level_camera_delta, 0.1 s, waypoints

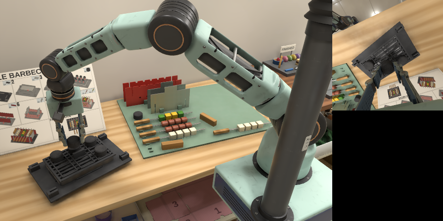R -296 586 771, -5 98 17, -95 1 -33, 40. Base. Camera 1575, 1 53 85, 100 -1 0

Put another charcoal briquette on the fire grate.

R481529450498497500492 B500500500
